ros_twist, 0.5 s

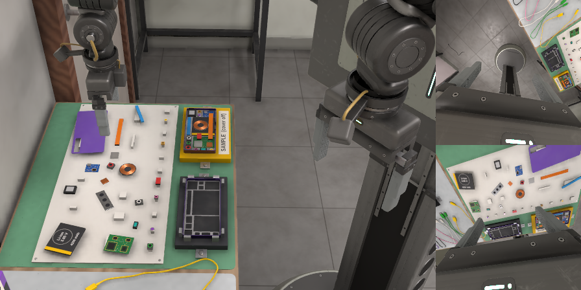R 435 -448 233, 0 0 -100, -65 -76 0, 110. L 368 120 445, 0 0 -100, 0 -100 0, 110. Base. Camera 840 398 957, -48 -57 -67, -77 63 1

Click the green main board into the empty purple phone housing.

right_twist: {linear: {x: 0.061, y: 0.115, z: -0.090}, angular: {x: 0.01, y: 0.00, z: -0.12}}
right_gripper: {position: 0.052}
left_twist: {linear: {x: 0.000, y: 0.000, z: 0.000}, angular: {x: 0.00, y: 0.00, z: 0.00}}
left_gripper: {position: 0.110}
cmd_vel: {linear: {x: 0.000, y: 0.000}, angular: {z: 0.000}}
